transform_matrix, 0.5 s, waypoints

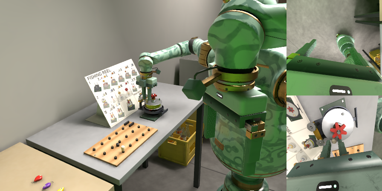R 258 -556 116, 1 0 -100, -58 81 -1, 23. L 390 372 401, 0 0 -100, 0 -100 0, 110. Base. Camera 639 707 670, -25 -89 -38, -96 29 -4
right matrix: -0.811 -0.584 0.011 0.258 -0.584 0.811 -0.002 -0.556 -0.008 -0.007 -1.000 0.116; gripper: 0.023
left matrix: 1.000 0.001 0.000 0.390 0.001 -1.000 0.000 0.372 0.000 0.000 -1.000 0.401; gripper: 0.110
base: 0.000 0.000 0.000

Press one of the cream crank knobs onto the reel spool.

right matrix: -0.811 -0.585 0.008 0.258 -0.585 0.811 -0.003 -0.556 -0.005 -0.007 -1.000 0.124; gripper: 0.000
left matrix: 1.000 0.001 0.000 0.391 0.001 -1.000 0.000 0.372 0.000 0.000 -1.000 0.401
